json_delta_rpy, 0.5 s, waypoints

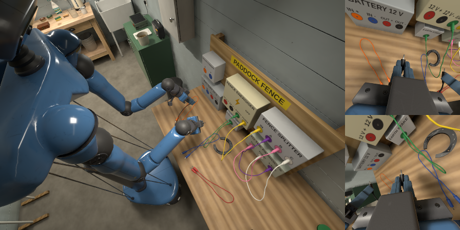R 516 -100 192, 58 28 -76, -26 -82 -51, 11. L 549 66 201, 52 -22 -82, -10 -98 20, 11. Base. Camera 278 -511 1024, 12 55 -83, 90 -42 -15

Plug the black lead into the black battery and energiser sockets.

{"right": {"position": {"x": 75.5, "y": -22.2, "z": 2.4}, "rotation": {"roll": -20.8, "pitch": 2.3, "yaw": 15.5}, "grip": 0.00}, "left": {"position": {"x": 73.6, "y": -0.9, "z": -88.6}, "rotation": {"roll": 2.3, "pitch": 3.0, "yaw": 5.0}, "grip": 0.00}, "base": {"forward": 0.2, "left": 0.0, "turn_left": 0.0}}
